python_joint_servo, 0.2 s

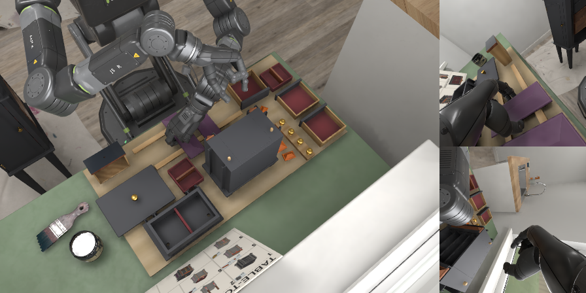R joints 91 22 -58 91 69 -67 -40, 589 6 1127, 71 1 -71, -1 100 0, 20, tips 15 22 124, 15 72 125, 6 43 74, -10 40 66, -21 39 60. L joints 51 6 -49 82 61 -80 -37, 459 -81 806, 0 0 -100, 0 100 0, 51, tips 15 -13 124, 23 -79 125, 6 -79 125, -10 -41 58, -21 -39 54. Torso joints 255. Base. Camera 967 -325 1887, -34 26 -90, 59 81 1
right.servo_j([1.585, 0.392, -1.020, 1.595, 1.211, -1.175, -0.701])
right.gripper.move(0.020)
right.move_thumb(0.015, 0.022, 0.124)
right.move_index(0.015, 0.072, 0.125)
right.move_middle(0.006, 0.043, 0.074)
right.move_ring(-0.010, 0.040, 0.066)
right.move_little(-0.021, 0.039, 0.060)
left.servo_j([0.885, 0.099, -0.854, 1.437, 1.072, -1.390, -0.650])
left.gripper.move(0.051)
left.move_thumb(0.015, -0.013, 0.124)
left.move_index(0.023, -0.079, 0.125)
left.move_middle(0.006, -0.079, 0.125)
left.move_ring(-0.010, -0.041, 0.058)
left.move_little(-0.021, -0.039, 0.054)
torso.move(0.255)
base.move(0.000, 0.000, 0.000)

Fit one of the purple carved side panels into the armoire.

right.servo_j([1.586, 0.391, -1.020, 1.597, 1.210, -1.177, -0.698])
right.gripper.move(0.014)
right.move_thumb(0.015, 0.026, 0.124)
right.move_index(0.015, 0.068, 0.125)
left.servo_j([0.910, 0.114, -0.828, 1.502, 1.094, -1.443, -0.587])
left.gripper.move(0.036)
left.move_thumb(0.016, -0.027, 0.122)
left.move_index(0.023, -0.070, 0.124)
left.move_middle(0.006, -0.072, 0.124)
left.move_ring(-0.010, -0.040, 0.058)
left.move_little(-0.020, -0.039, 0.054)
